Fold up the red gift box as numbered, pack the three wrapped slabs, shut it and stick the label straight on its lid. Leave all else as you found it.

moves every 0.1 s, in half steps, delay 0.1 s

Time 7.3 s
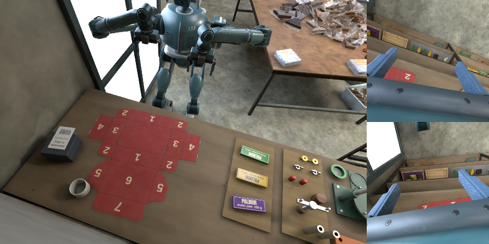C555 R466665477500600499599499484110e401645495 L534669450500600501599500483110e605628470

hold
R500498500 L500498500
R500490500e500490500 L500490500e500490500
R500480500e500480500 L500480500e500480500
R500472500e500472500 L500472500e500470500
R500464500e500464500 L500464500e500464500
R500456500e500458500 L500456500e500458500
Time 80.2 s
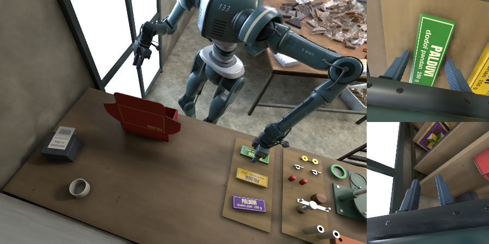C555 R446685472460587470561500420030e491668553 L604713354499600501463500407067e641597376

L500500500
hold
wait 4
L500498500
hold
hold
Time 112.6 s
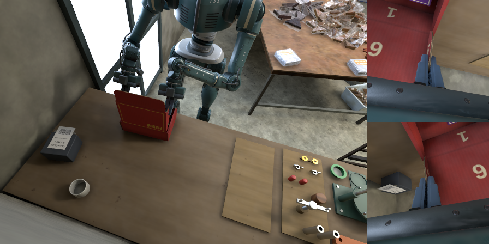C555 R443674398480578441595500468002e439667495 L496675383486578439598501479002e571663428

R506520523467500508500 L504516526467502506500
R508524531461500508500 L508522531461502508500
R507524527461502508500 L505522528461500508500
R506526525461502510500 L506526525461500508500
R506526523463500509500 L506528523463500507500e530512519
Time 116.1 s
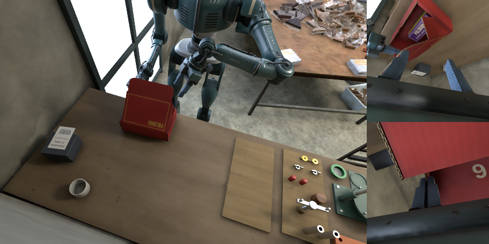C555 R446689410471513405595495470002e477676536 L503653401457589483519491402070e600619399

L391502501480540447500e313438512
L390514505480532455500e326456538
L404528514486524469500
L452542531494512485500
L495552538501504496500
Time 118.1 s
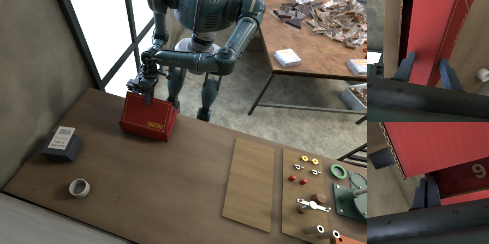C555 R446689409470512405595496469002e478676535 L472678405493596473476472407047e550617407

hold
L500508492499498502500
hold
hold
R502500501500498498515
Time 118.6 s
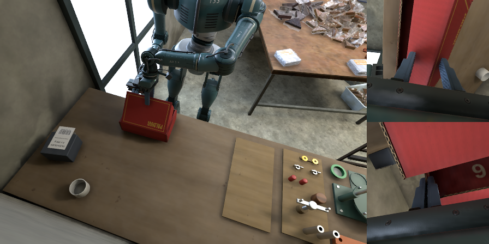C555 R446689409470512405595496470002e478676535 L472678405493596472476472407046e550617407

hold
hold
hold
R507498511501500498500
R513498550507500496500
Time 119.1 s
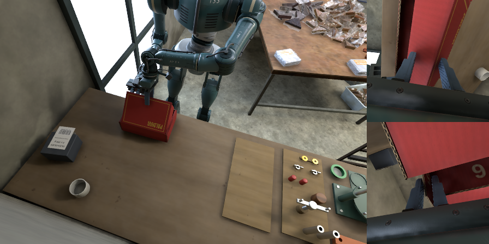C555 R446690410471513405595495470017e477676535 L472678405493596472476471407044e550617407

R509494582513502495500 L500512494496500501500
R477490586516510496500 L504516493488502503500
R443486570516516504513 L507522494479504505496
R424490542521508528500 L507528496471502507496
R412494520527498549500 L505530503469500508500
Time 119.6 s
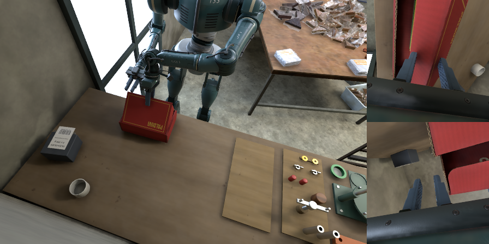C555 R440687429464524410593501463028e473668552 L473681404489592461475460412040e551618407

R406498513527494557500 L504530507471500507497
R408498513527494559500 L504530509475500508500
R410496511527494559500e421466497 L504530507477500508500
R412496504527494557500e425468490 L503530505479500505500
R413498489527494557500e430476476 L503528505481500505500
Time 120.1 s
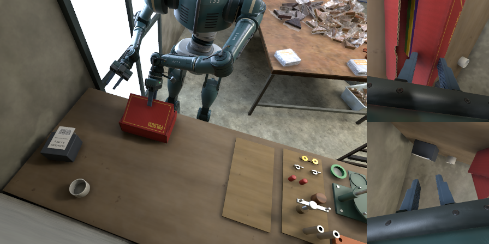C555 R415685432455525414578558476030e449660554 L474687407483578440479437425039e549622409

R419504465527494557500e433488455 L503524505494500501500
R431508433526494553500 L504516507527500491500
R443510405523494550500 L505510513556500484513
R454512390521496542500 L507510521566500483500
R465516385520496536500 L508512523560500485523e515504494
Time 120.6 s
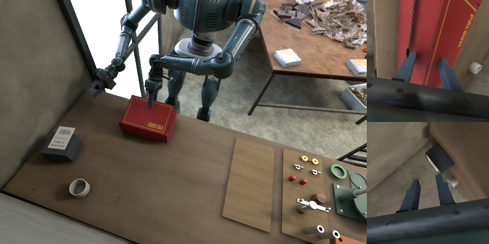C555 R395687416448520417538592497030e432659538 L474691410488589456476455414048e549624409

R470516382517496535500 L507516521547500488500
R470522384514496531500 L506522515533498492511
R469538394512496524500 L504530509517498496500
R472550414508496515500e526508390 L503532505506500499500
R488538452505498505500e512498435 L503530503502500500500
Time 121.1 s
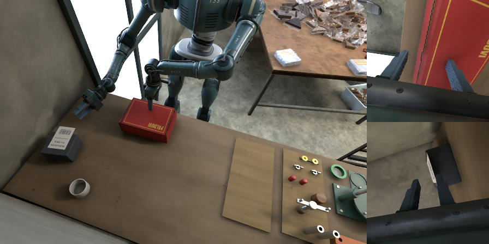C555 R384693386444515418510599512030e433665504 L476696414496599486473485405072e551626409

R500514485502500500500 L502524501
hold
hold
L500504500
hold
hold
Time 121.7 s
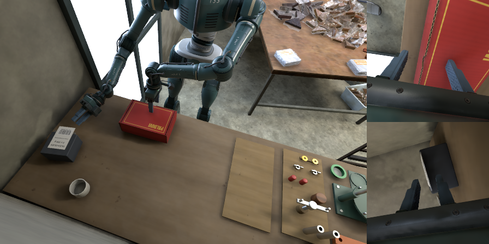C555 R383696382444516418509599513030e435664495 L476699414496599486473486405072e551629410

R497502497500500500494 L503496497502498500460
R482500478 L513466486501490506460
R467496461500500500490 L524436471503480514460
R471496460 L532446457505470521460
R478500470500500500496 L538474445504462526460
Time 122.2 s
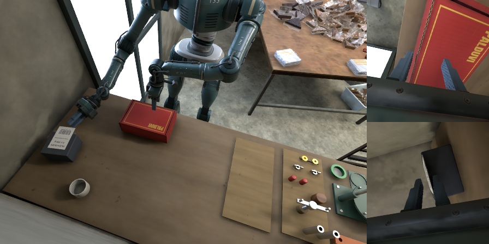C555 R379696376444515418509599513020e435663489 L479690409490599487485486402050e557626406

R487502483 L539488443504460526460e579502478
R494500491 L539488441505458528463
R497498497 L539486441505458528500
R500496498500500500484 L539486441505458528500
L539486441503460528500
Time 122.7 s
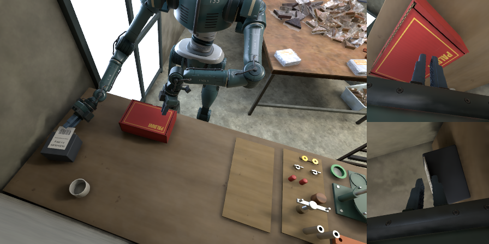C555 R376695373444515418509599512012e434659482 L490686393471594484527492404005e579627401

L535488444503462526500
L522494465502478516500
L507498488501492504500
hold
hold
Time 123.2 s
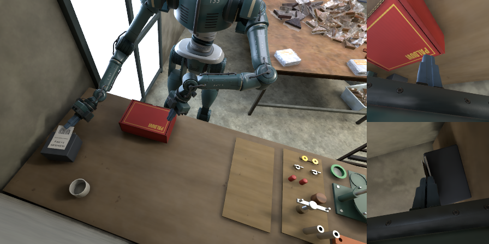C555 R376695373444515418508599513001e434659482 L496684383462590479549500413000e593630402

hold
hold
hold
Re488492503
Re482486502
Re482486501
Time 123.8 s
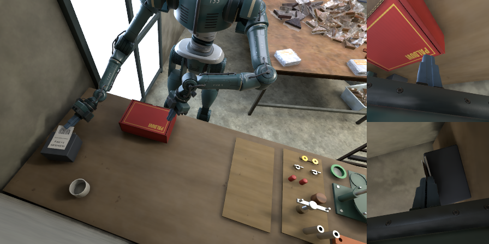C555 R376695373444515418507599513001e433658482 L496684383462590479549500413000e592630401

Re484484500
R503486505
R511450518e469494549
R520424528
R537436548500502500500
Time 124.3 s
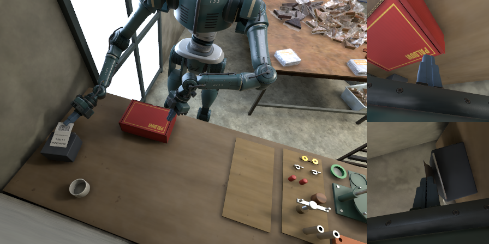C555 R378688375444515418508599512000e427656487 L496684383462590479549500413000e592630401

R562466575500504500500
R577488592500504502500
R580494595499506502500
R579496593497506503500e496496575
R581498593497506503500
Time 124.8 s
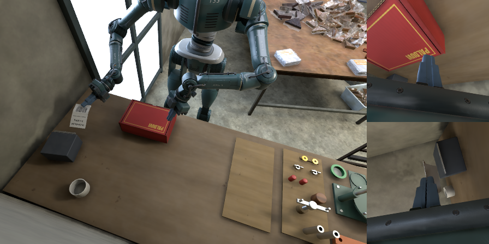C555 R397681397441515421508599513000e420654511 L496684383462590479549500413000e592630402

R590498585499506502500
R596498570499506502500
R608500551497506503500
R615500531497508503500
R621498513497508505500e567562481
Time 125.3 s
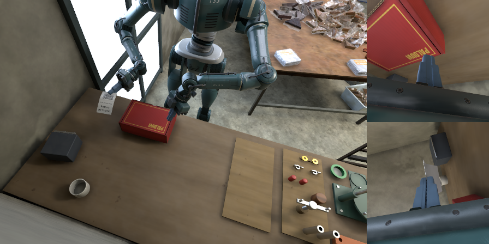C555 R424681416437513423506599512000e425657524 L496684383462590479549500413000e592630402

R623498498499506504500e576562466
R623498489499506502500e587558461
R623500489499506502500e595552459
R617504483499504502500e593542454
R604508471499504502500
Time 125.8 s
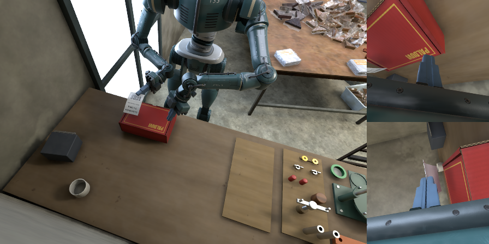C555 R458681415432510427504599511000e448673516 L496684383462590479549500413000e592630401

R578512458
R544518447
R518516458
hold
R500502498
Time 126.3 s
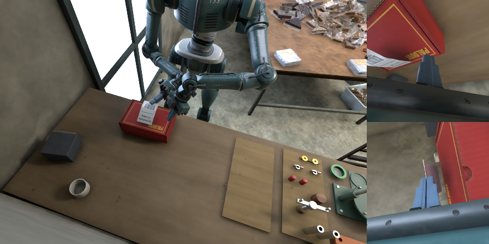C555 R473685404431509429503599510000e465678503 L496684383462590479549500413000e592630401

hold
R500500500
hold
R500504502 L486502502
R501514504504500499500 L444510500500496500500
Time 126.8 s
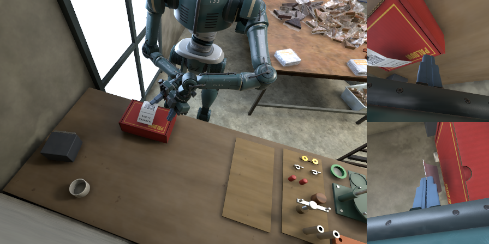C555 R473685404431509428503599510000e465678503 L496684383462590479549500413000e592630402

R501522506508500498500 L407518499500492500500
R499522504510500498500 L393520500500492500500e389504512
R500518502508500498500 L399522499498492500500
R502514500506500499500 L419526498498492500500
R500510500506500499500 L444532500
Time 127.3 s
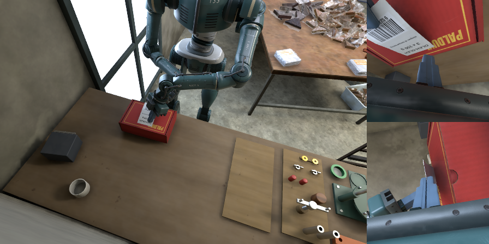C555 R473690405431515429504599517000e465678504 L471690383464590476554500416000e568632404

L473536501
L494532500
L500518498
hold
L500506500500498500500
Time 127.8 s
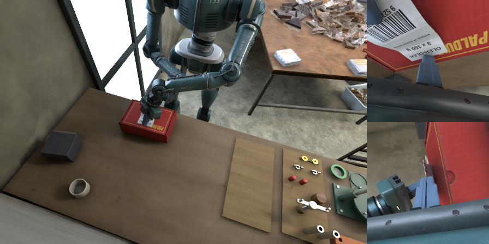C555 R473691405431517430505598519000e466678504 L466696384464590476555500417000e560635409

hold
L502506500
R502500501500500498512
hold
hold
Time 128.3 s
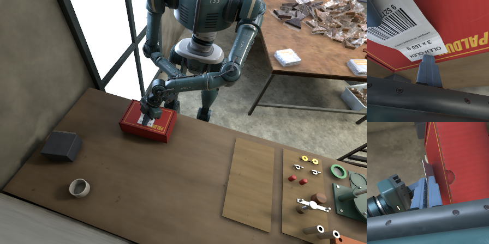C555 R473691405431517429506598519010e466678504 L466696384464590475556500417000e560635409

hold
R501500506
R506500525
R508502541500490500500
R503508543502462493500e417482562
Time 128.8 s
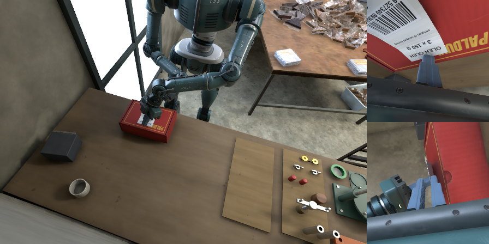C555 R475691409432517429506598519012e466679506 L466696384464590475556500417000e560635409

R496514540503436487500e364456574
R496514540504426483500e346428570
R496520534508430483500e362414549
R492536517514450490500e405430518
R485544498516470496500e446458497
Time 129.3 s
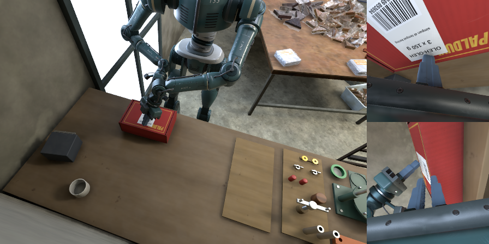C555 R474696420484528405504596527012e434665523 L466696384464590475556500417000e560635409

R487532491510486499500
R494518491 L501504504
R499508494 L506506517503500495500
R500502498500500500500 L510508532506500492500
L511508543508500490500
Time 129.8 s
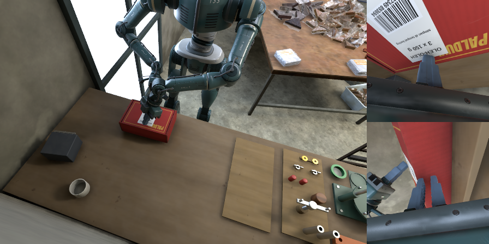C555 R472702418493533406502594533012e427660522 L467696386465591476556500417000e560635409

L512508548509500487500
L513508550509500487500
L512508548509500487500e492498502
L513508550511502487500e490496502
L513508550511500487500
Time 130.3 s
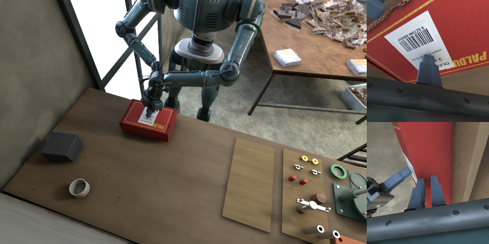C555 R472702418493533406502594533012e427659522 L470697397475595482556499417000e559635409

L513508550511500487500
L511508545510500489500
L507506527506500492500
L503506514
hold
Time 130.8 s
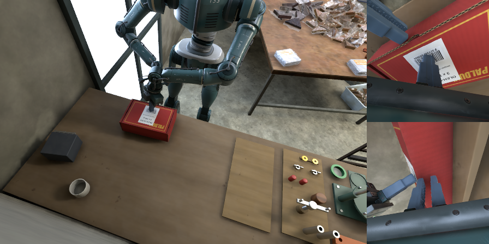C555 R472702418493533406502594533012e427659522 L473697407484598488556499417000e557635410

hold
R492490535498506500528 L522462507499496504540
R483478570493514504500 L550420512492490510500
R466470570487522507500 L577412509484480517500
R447468553484530508500 L596430513480474519500e602486470
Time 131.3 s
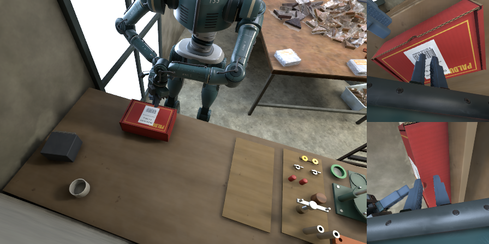C555 R469698428486530406503595530026e426657528 L480687409479596483560499420015e564634407

R437470543482534509500 L604438511479472522500e604490480
R434470541482534509500 L604438511479472522500e600492489
R434468541482536509500 L604438513477470522500e592494497
R441472538484534508500 L598442512479472522500e582496504
R465484523491520504500 L562464507487484514500e550496504
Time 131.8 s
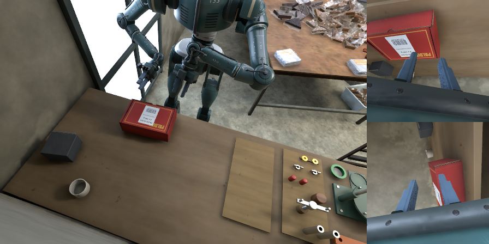C555 R452690440455511412501599512040e427654537 L509670412469585457580499440040e591631402

L523486500
hold
hold
L500500500500498500500
hold
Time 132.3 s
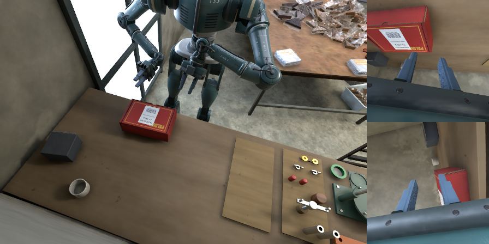C555 R449688442450509414501600510040e428654539 L514667412467582453583500444040e598631402

hold
hold
R500500500
hold
hold
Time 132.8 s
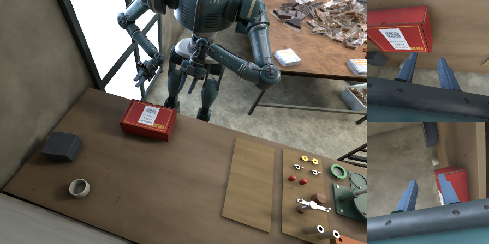C555 R449688442450509414501600510040e428654539 L514667412468582452583500444040e597631402

hold
hold
hold
hold
hold
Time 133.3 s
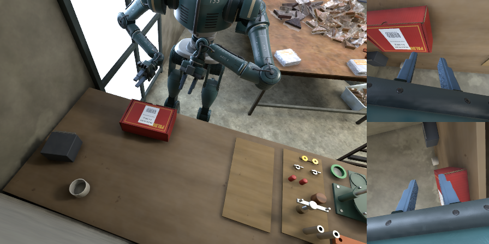C555 R449688442450509414501600510040e428654539 L514667412468582453583500444040e597631402

done
